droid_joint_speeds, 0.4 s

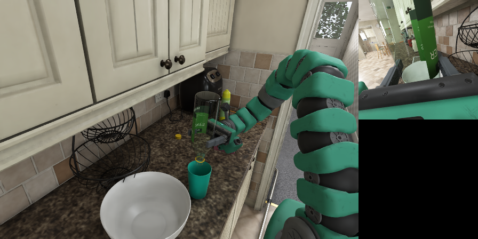R joints 53 14 11 27 43 35 25, 401 -127 263, 32 94 11, 94 -33 5, 73. Torso joints 404. Camera 176 408 624, 44 -77 -46, -86 -50 2

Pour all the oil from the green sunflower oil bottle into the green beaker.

[0.05, -0.02, 0.18, 0.06, -0.41, -0.07, -0.81, 0.50, 0.000]
